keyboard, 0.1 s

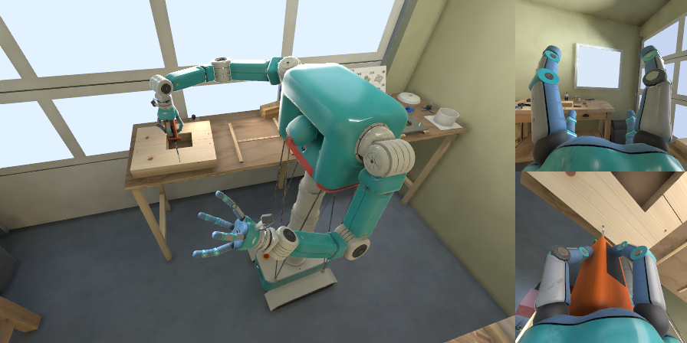R -370 661 921, -2 100 -1, 99 2 14, 35, tips 0 -24 122, 25 0 121, 0 24 121, -23 0 122. L -98 492 319, -86 -51 -7, 33 -65 69, 126, tips 0 73 123, 73 0 123, 0 -73 123, -73 0 123. Base. Camera 910, 2 70 71, 100 -3 0

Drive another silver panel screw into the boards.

R> f2 s1 x15 middle 0 0 1
